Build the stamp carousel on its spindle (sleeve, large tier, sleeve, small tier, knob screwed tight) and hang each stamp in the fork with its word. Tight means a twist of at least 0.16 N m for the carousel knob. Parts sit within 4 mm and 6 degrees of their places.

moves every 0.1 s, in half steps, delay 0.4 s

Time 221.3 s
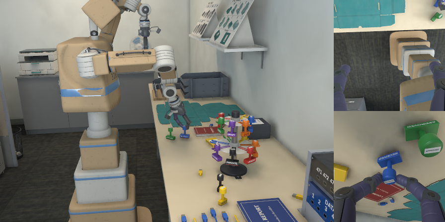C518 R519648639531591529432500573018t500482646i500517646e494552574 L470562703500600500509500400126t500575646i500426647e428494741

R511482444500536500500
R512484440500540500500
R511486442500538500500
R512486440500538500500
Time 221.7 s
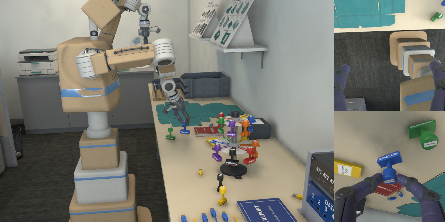C518 R519640632535591525442500581018t500483646i500517647e494545571 L469562703500600500509500400126t500575646i500426647e428494741

R510486439500540500500
R512486440498540499500e498488490
R511486442498538499500e497484492
R512486440500538500500
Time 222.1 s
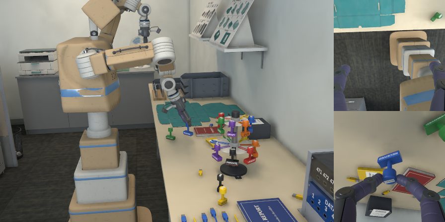C518 R522638622540590516463500593018t500483646i500517647e494543566 L470562703500600500509500400126t500575646i500426647e428494741

R511486442500538500500
R512486440500540500500
R512486440500540500500
R512486440500538500500
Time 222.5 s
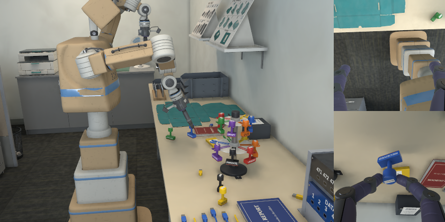C518 R526635607543590502494500600018t500483646i500517647e494540563 L470562703500600500509500400126t500575646i500426647e428494741

R513486443498538499500
R514486441498540499500
R512486440500540500500
R512486440500538500500
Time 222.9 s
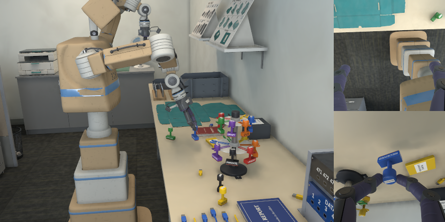C518 R529633595542591491522499597018t500483646i500517647e493539558 L470562703500600500509500400126t500575646i500426647e428494741

R512484440500540500500e497492492
R511486442500538500500e496486498
R513486443500538500500e497484503
R512486444498536499500e497490501
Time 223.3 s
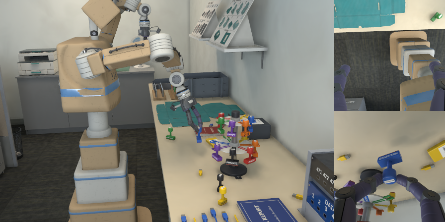C518 R532630582537590480549500587018t500483646i500517647e493539555 L470562703500600500509500400126t500575646i500426647e428494741

R510486454498530499500
R506492466500522500500
R501494481500512500500
R499496493
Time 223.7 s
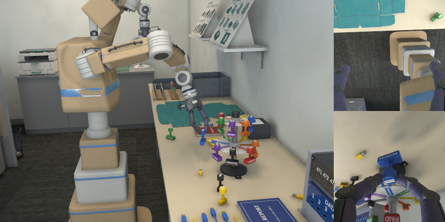C518 R535628571531591471569500573018t500483646i500517647e492536553 L470562703500600500509500400126t500575646i500426647e428494741

hold
hold
hold
hold
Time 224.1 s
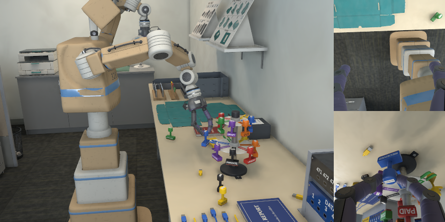C518 R537627564526590466580500560018t500483646i500517647e491536552 L470562703500600500509500400126t500575646i500426647e428494741

R497498501
hold
R497498501
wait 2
R502502496
R510508491
R519510486499500502500
R525510482
R529508482
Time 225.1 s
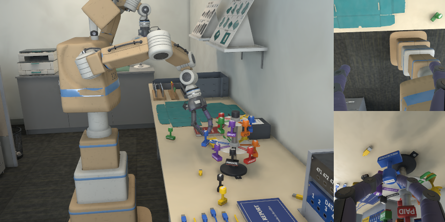C518 R537627564526590466580500560018t500483646i500517647e491536552 L470562703500600500509500400126t500575646i500426647e428494741

R527506481501498498500
R515504480501490498500
R503504477500480500500
R494500474500470500500
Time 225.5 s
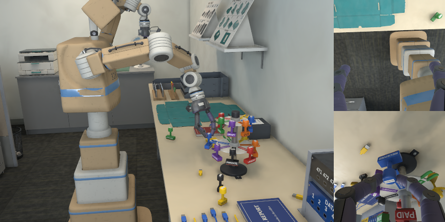C518 R541629562525591465580501560018t500483646i500517647e492538553 L470562703500600500509500400126t500575646i500426647e428494741

R490498472501466498500e482502438
R488496471501464498500e478508432
R490498472500464500500e475510435
R492496473500462500500e471510436
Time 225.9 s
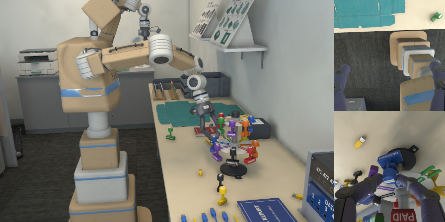C518 R545631558527591467576501566018t500483646i500517647e492540550 L470562703500600500509500400126t500575646i500426647e428494741

R494496474500462500500e471516440
R496496472500462500500e469516444
R497498471500464500500
R502496470501464498500
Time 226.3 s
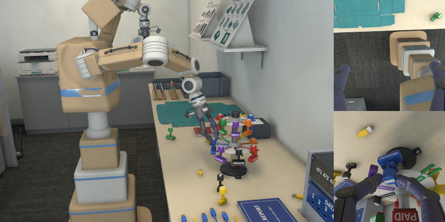C518 R544631553534591475559501581018t500483646i500517647e487540536 L469562703500600500509500400126t500575646i500426647e428494741

R503496471501464498500
R505496474500462500500
R505496472498462499500e473520467
R507496473498462499500
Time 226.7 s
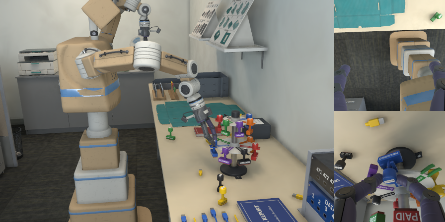C518 R544631547540591486532501595018t500483646i500517647e481542524 L470562703500600500509500400126t500575646i500426647e428494741

R509498473500462500500
R513496475500462500500
R512496477501464498500
R510498482501470498500
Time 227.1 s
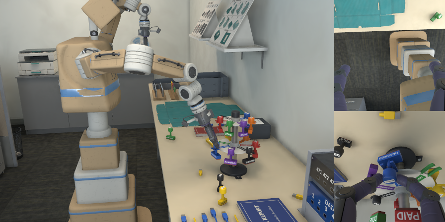C518 R545631541543590497506500600018t500483646i500517647e474544515 L470562703500600500509500400126t500575646i500426647e428494741

R507502488498478499500
R502502496498488499500
R499502502t500507498i500490497
R497500503500500500500t500502499i500496499
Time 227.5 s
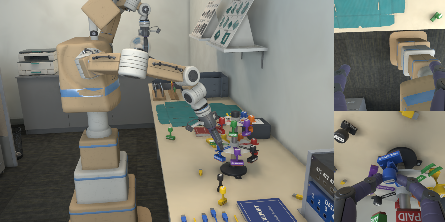C518 R547631536542591507482500598018t500483646i500517647e471546512 L470562703500600500509500400126t500575646i500426647e428494741

R497496503t500499500i500501500
Rt500497500i500503500
R499494502t500495500i500505500
Rt500494500i500506500
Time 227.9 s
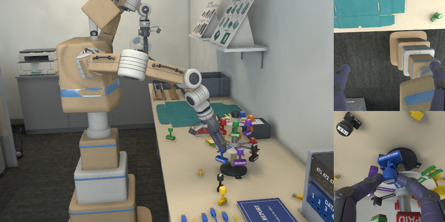C518 R549632534541590513469500595018t500483646i500517647e471547512 L470562703500600500509500400126t500575646i500426647e428494741

Rt500496500i500504500
hold
hold
hold
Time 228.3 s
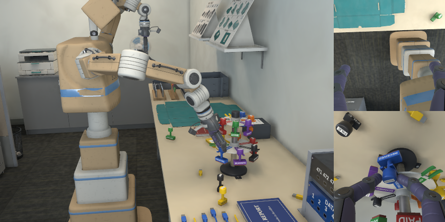C518 R549632534541590513469500595024t500479646i500520647e471547512 L470562703500600500509500400126t500575646i500426647e428494741

R497496503
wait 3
R484490498
R472486490500502500500
R461488473500506500500
R461494453500512500500t500498500i500502500
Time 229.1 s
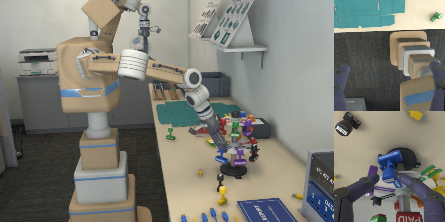C518 R549632535541590513469500595032t500475646i500524647e471547512 L470562703500600500509500400126t500575646i500426647e428494741

R467504430500522500500
R478514413500530500500t500498500
R485520401499534502500
R487522397499536502500
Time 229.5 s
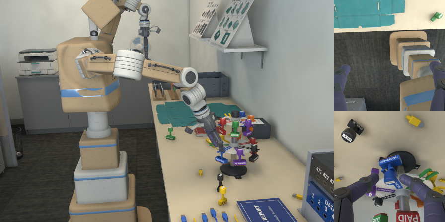C518 R546631533541590512470500595032t500475646i500524647e466547508 L470562703500600500509500400126t500575646i500426647e428494741

R486520399500536500500
R486518403500534500500
R489514422500528500500
R494510443498520499500
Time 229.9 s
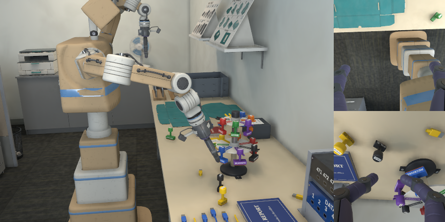C518 R540633517542590505487500599036t500473646i500526647e460550503 L469562703500600500509500400126t500575646i500426647e428494741

R495504470498512499500
hold
hold
hold
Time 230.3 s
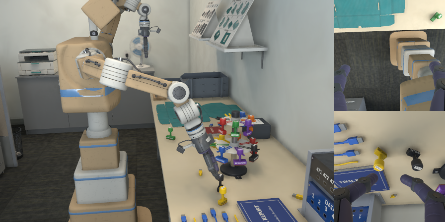C518 R538638495542591496512499599036t500473646i500526647e458553502 L469562703500600500509500400126t500575646i500426647e428494741

hold
R504506502
R508518501
R514530502
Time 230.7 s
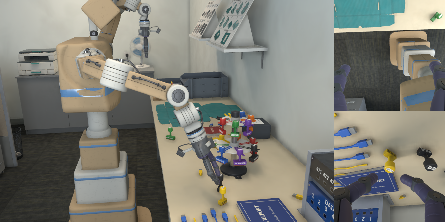C518 R538639490541591492519500598036t500473646i500526647e458553502 L470562703500600500509500400126t500575646i500426647e428494741

R515536500t500505500i500494500
R515534500
R512526498498500499500t500505500i500494500
R504512500t500505500i500493499
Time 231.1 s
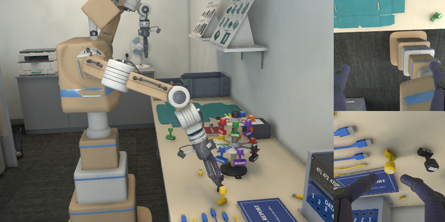C518 R539640490541591492519500598036t500473646i500526647e460554503 L469562703500600500509500400126t500575646i500426647e428494741

Rt500505500i500493500
Rt500505500i500494500
Rt500502499i500497499
Rt500505498i500492496
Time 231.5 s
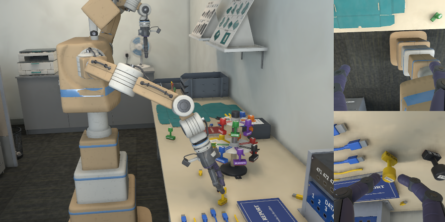C518 R543649489541591492519500598026t500478646i500521647e465558507 L470562703500600500509500400126t500575646i500426647e428494741

Rt500508496i500487494
R497494503t500509496i500486494
R494480504t500509497i500487495
R489466506
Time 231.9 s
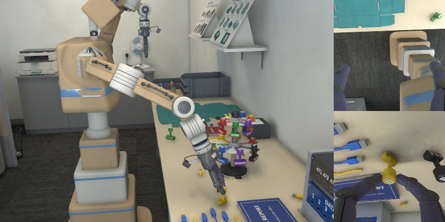C518 R543649489542591492519500598020t500481647i500518648e466559507 L469562703500600500509500400126t500575646i500426647e428494741

R474454515500506500500
R455450529500514500500t500509497
R437456547500522500500
R421466560500528500500
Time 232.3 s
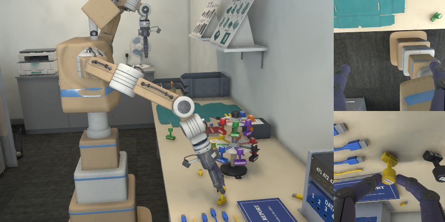C518 R542648489541591492519500598018t500482646i500516646e465558506 L470562703500600500509500400126t500575646i500426647e428494741

R413474568502532501500
R412474571502534501500
R417472574500534500500e492488499
R427472576499530502500e518484508
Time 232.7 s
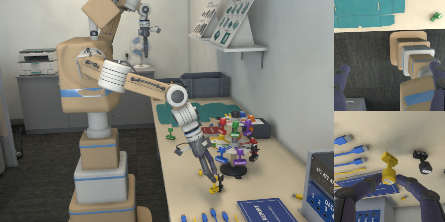C518 R534640495541591488528500596018t500482646i500516646e455554500 L469562703500600500509500400126t500575646i500426647e428494741

R451466586501522503500e548476520
R477460590501514503500e570462534
R500454598e589436552
R513450603e597418573
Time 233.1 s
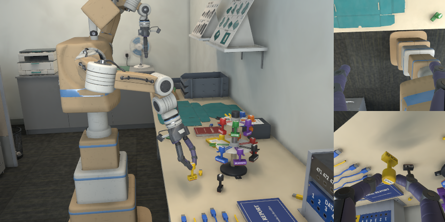C518 R516634508537590479549500587018t500482646i500516646e447553497 L469562703500600500509500400126t500575646i500426647e428494741

R518450601e588408589
R519448605e576408599
R518448603e557414602
R521448600e545432599
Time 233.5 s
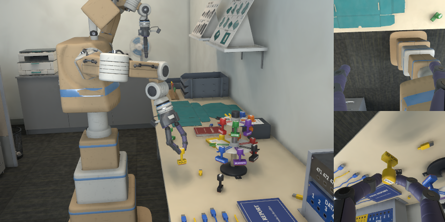C518 R510627526535590475558500581018t500482646i500516646e459545503 L470562703500600500509500400126t500575646i500426647e428494741

R530452595e536450591
R539456583e524456588
R560462564e518470575
R582468547e519488562
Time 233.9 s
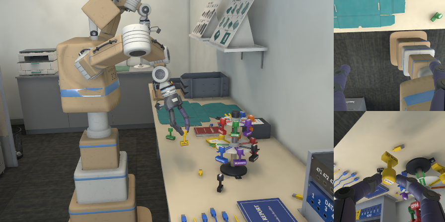C518 R514617547534590474559501581018t500482646i500516646e475526523 L470562703500600500509500400126t500575646i500426647e428494741

R595474531e524506556
R605474524
R604476522
R602478521
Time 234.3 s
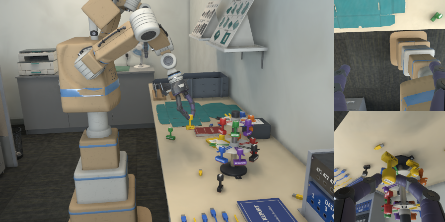C518 R523608565534591474559501581018t500482646i500516646e480516542 L469562703500600500509500400126t500575646i500426647e428494741

R580482516
R561486510
R533490503
hold
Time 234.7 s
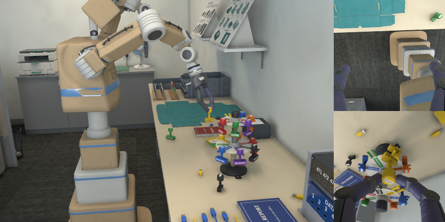C518 R542603571533591475559501581018t500482646i500516646e485519555 L470562703500600500509500400126t500575646i500426647e428494741

R499496497
hold
hold
hold
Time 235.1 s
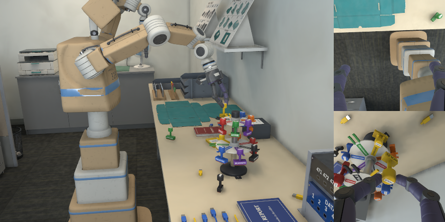C518 R558600575533591475559501581018t500482646i500516646e488524566 L470562703500600500509500400126t500575646i500426647e428494741

hold
R495498496
R495500496
hold
R496498498
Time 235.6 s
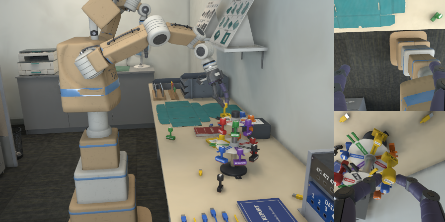C518 R558600575534591475559501581018t500482646i500516646e488524566 L470562703500600500509500400126t500575646i500426647e428494742

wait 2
R499502493
R499508487498500499500
R500512478
R503512473496500498500
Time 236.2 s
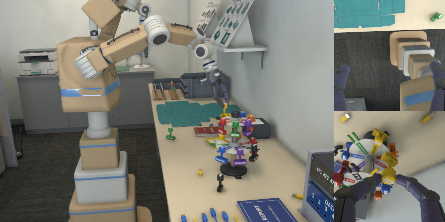C518 R558600574534591475559501581018t500482646i500516646e488523566 L470562703500600500509500400126t500575646i500426647e428494741

R505508467
R505506467e506520481
R503506471
R502508475
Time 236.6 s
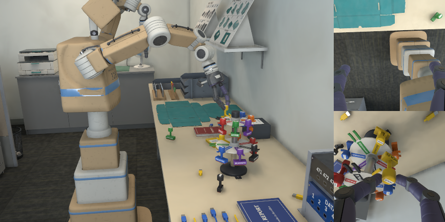C518 R559602572534590474559501581018t500482646i500516646e489524565 L470562703500600500509500400126t500575646i500426647e428494741

R500508485
R499508493t500507498i500490497
Rt500502499i500497499
Rt500499500i500501500
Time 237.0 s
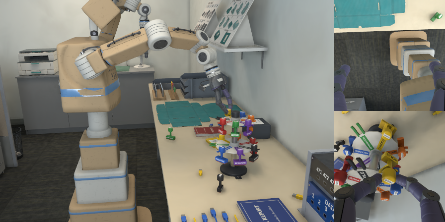C518 R560604565535590473559502581018t500482646i500516646e490527560 L470562703500600500509500400126t500575646i500426647e428494741

Rt500497500i500503500
R496496498t500495500i500505500
Rt500494500i500507500
Rt500497500i500505500
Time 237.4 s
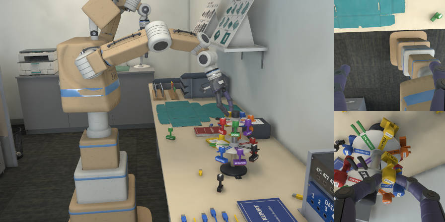C518 R561606564535590473559502581020t500481646i500517647e490528559 L470562703500600500509500400126t500575646i500426647e428494741

R496496500
R491486505
R484476513501498498500t500498500i500502500
R469480526501490498500
R458490539500480500500i500502500
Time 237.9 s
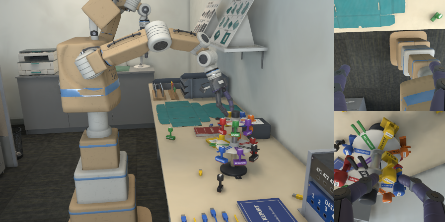C518 R561606564535590473559502581032t500475646i500523647e490528559 L470562703500600500509500400126t500575646i500426647e428494741

R448508552502472501500
R444524561502464501500
R443534563502462501500
R441534564501462503500e499500493
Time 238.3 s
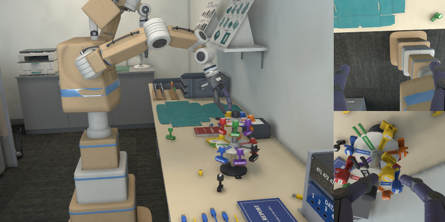C518 R558603567536590474556501583035t500474646i500525647e488525557 L470562703500600500509500400126t500575646i500426647e428494741

R440536566501460503500
R441534564500460500500
R441536564502460501500
R443532563502462501500
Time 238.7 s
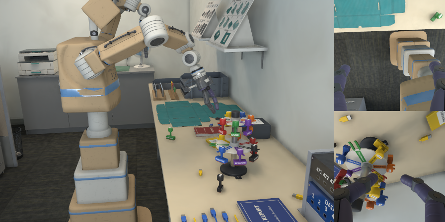C518 R549606577541590482538501592037t500473646i500526647e487523552 L469562703500600500509500400126t500575646i500426647e428494741

R442534565502462501500
R441534564500460500500e510514524
R442534565502460501500e510514528
R441534564501460503500e512520529
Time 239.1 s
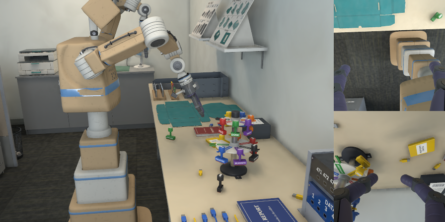C518 R536614591544590494511501599037t500473646i500526647e487525552 L469562703500600500509500400126t500575646i500426647e428494741

R441534564501460503500
R443534563502462501500
R443534563500462500500
R442534565500460500500
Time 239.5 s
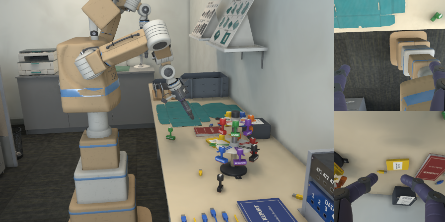C518 R523623606543590508479501598037t500473646i500526647e489527557 L470562703500600500509500400126t500575646i500426647e428494741

R443532563502460501500
R447532560502464501500e507530535
R456526549500470500500e504522532
R466518534500478500500e502518527
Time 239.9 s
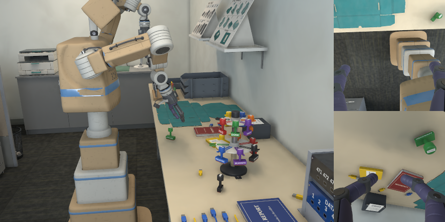C518 R511630620538590520453501588037t500473646i500526647e492533564 L470562703500600500509500400126t500575646i500426647e428494741

R479508519502488501500
hold
hold
R499498497500500500500
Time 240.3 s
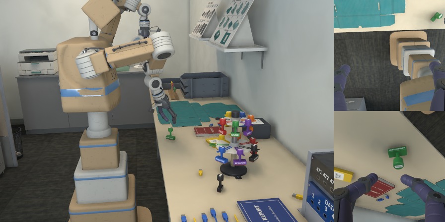C518 R500637632531590529432500573037t500473646i500526647e493539573 L470562703500600500509500400126t500575646i500426647e428494741

R501500498
R503508499
R504518500
R507532503
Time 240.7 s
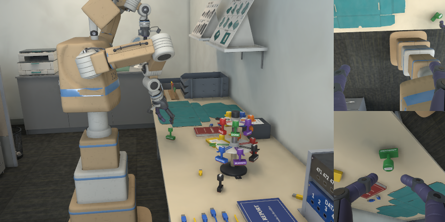C518 R497639635529590531428500569037t500473646i500526647e493540574 L470562703500600500509500400126t500575646i500426647e428494741

R510538506t500505500i500495500
R511536509500500500500
R508528508t500505500i500495500
R503514503t500505500i500495500
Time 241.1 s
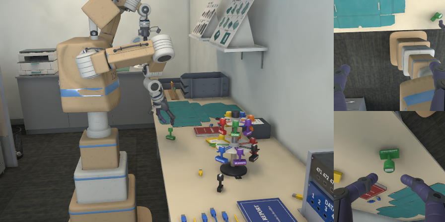C518 R498640635529590531428500569037t500473646i500526647e494542574 L469562703500600500509500400126t500575646i500426647e428494741

R499502502500500500500t500505500i500495500
Rt500505500i500495500
Rt500505500i500494500
R499498497t500502499i500495498
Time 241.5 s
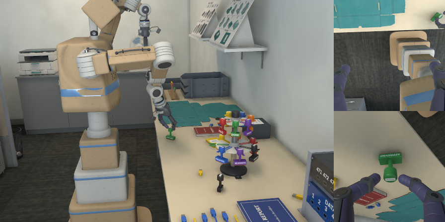C518 R501648637529591531428500569029t500477646i500523647e494549576 L470562703500600500509500400126t500575646i500426647e428494741

Rt500505497i500491496
Rt500509496i500486494
Ri500487495
hold
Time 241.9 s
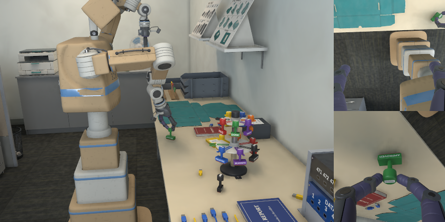C518 R501649638529591531428500569020t500482646i500519647e494550576 L469562703500600500509500400126t500575646i500426647e428494741

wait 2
R497482497
R496466490500502500500
R500456474500508500500
R506454455500514500500e497458471
